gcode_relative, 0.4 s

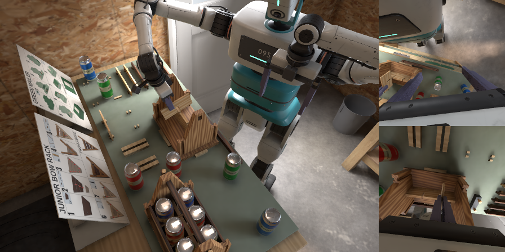R 384 -254 153, -24 10 -96, -40 -91 0, 5. L 273 137 334, 0 0 -100, 0 100 0, 128. Base. Camera 945 258 967, -50 -37 -78, -60 80 0

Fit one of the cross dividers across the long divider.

T1 G91 G1 X-9.3 Y4.4 Z0.3 A-2.4 B-5.4 C0.1 S0.0
